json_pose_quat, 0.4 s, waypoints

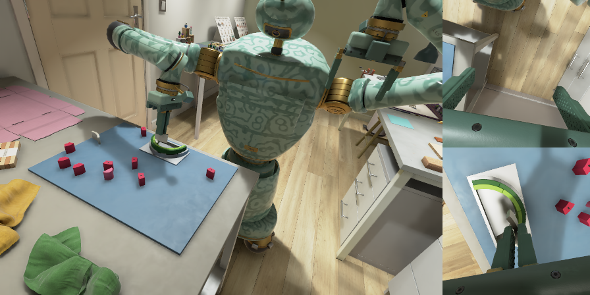R 447 -258 848, 21 -3 -98, 97 -11 21, 6. L 344 226 1077, 0 0 -100, 0 100 0, 110. Base. Camera 977 78 1218, -81 -21 -55, -34 93 15
{"right": {"position": [0.447, -0.258, 0.848], "rotation": [0.082, 0.740, 0.664, 0.070], "gripper": 0.006}, "left": {"position": [0.344, 0.226, 1.077], "rotation": [0.001, 0.001, -1.000, 0.000], "gripper": 0.110}, "base": [0.000, 0.000, 0.000]}

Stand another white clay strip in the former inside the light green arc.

{"right": {"position": [0.448, -0.241, 0.847], "rotation": [0.081, 0.685, 0.719, 0.084], "gripper": 0.004}, "left": {"position": [0.344, 0.227, 1.077]}}
